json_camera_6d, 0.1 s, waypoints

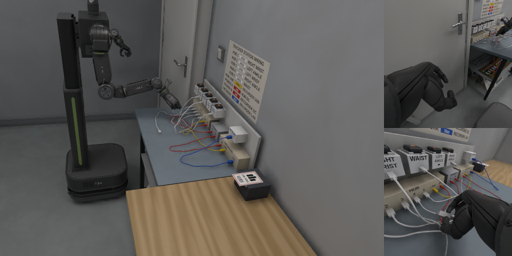R -86 -123 1746, 30 62 73, 63 44 -64, 3, tips 14 27 91, 16 47 92, 6 38 53, -8 36 47, -18 36 42. L -518 -549 2193, -5 100 -4, -99 -6 -10, 11, tips 14 -23 90, 14 -56 91, 5 -36 62, -9 -34 56, -18 -33 50. Base. Camera 843, 10 -86 -49
{"right": {"position": [-0.086, -0.123, 1.746], "rotation": [0.715, -0.650, 0.256, 0.631, 0.444, -0.636], "gripper": 0.003, "thumb": [0.014, 0.027, 0.091], "index": [0.016, 0.047, 0.092], "middle": [0.006, 0.038, 0.053], "ring": [-0.008, 0.036, 0.047], "little": [-0.018, 0.036, 0.042]}, "left": {"position": [-0.518, -0.549, 2.193], "rotation": [0.103, -0.032, -0.994, -0.993, -0.057, -0.101], "gripper": 0.011, "thumb": [0.014, -0.023, 0.090], "index": [0.014, -0.056, 0.091], "middle": [0.005, -0.036, 0.062], "ring": [-0.009, -0.034, 0.056], "little": [-0.018, -0.033, 0.050]}, "base": [0.000, 0.000, 0.000]}

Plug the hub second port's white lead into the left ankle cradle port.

{"right": {"position": [-0.076, -0.086, 1.675], "rotation": [0.834, -0.544, 0.093, 0.406, 0.491, -0.771], "gripper": 0.000, "thumb": [0.017, 0.050, 0.076], "index": [0.020, 0.027, 0.074], "middle": [0.006, 0.038, 0.053], "ring": [-0.008, 0.036, 0.047], "little": [-0.018, 0.036, 0.042]}, "left": {"position": [-0.518, -0.549, 2.194], "rotation": [0.103, -0.032, -0.994, -0.993, -0.056, -0.101], "gripper": 0.010, "thumb": [0.015, -0.023, 0.090], "index": [0.014, -0.056, 0.091], "middle": [0.005, -0.036, 0.062], "ring": [-0.009, -0.034, 0.056], "little": [-0.018, -0.033, 0.050]}, "base": [0.000, 0.000, 0.001]}
